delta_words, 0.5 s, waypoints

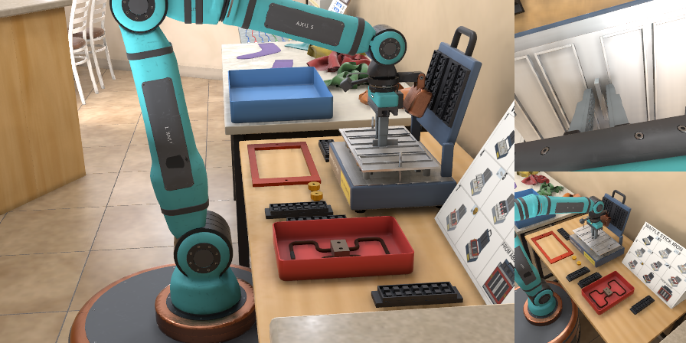R 276 517 1570, 0 100 0, -6 0 100, 18. Camera 639, -1 35 94, 100 3 0

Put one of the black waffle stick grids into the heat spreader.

R left 18 up 47 away 47 ccw 20 open 31
